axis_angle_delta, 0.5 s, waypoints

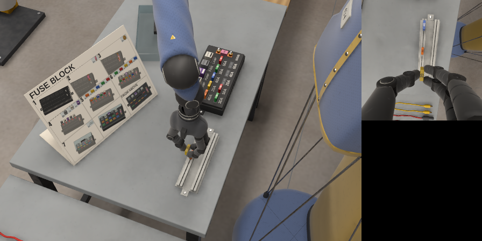R 508 56 148, 1 0 -100, -97 26 -1, 5, tips 0 -14 176, 15 14 178, -15 13 178. Base. Camera 461 738 1251, 6 -58 -81, -99 -10 0

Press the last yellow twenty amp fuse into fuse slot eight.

position: -5.1 -17.9 1.2; rotation: -0.23 0.72 -0.65 0.8; gripper: 0.0; thumb: 0.0 0.4 -0.1; index: 0.0 -0.3 -0.1; middle: 0.0 -0.4 -0.2
base: 0.0 0.0 0.1
